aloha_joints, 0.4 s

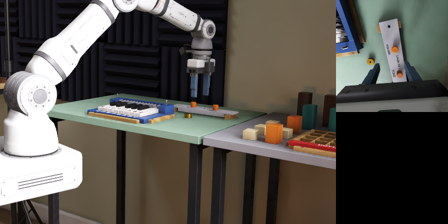R joints 0 42 70 0 69 -101, 710 -5 858, -1 0 -100, 98 17 -1, 63. Torso joints 337. Base. Camera -552 -1255 1119, 65 73 -18, 75 -66 3
[0.008, 0.725, 1.219, 0.000, 1.210, -1.755, 0.57, 0.337, 0.000, 0.000, 0.000]

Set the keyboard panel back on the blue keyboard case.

[0.019, 0.767, 1.158, -0.008, 1.224, -1.870, 0.57, 0.337, 0.000, 0.000, 0.000]
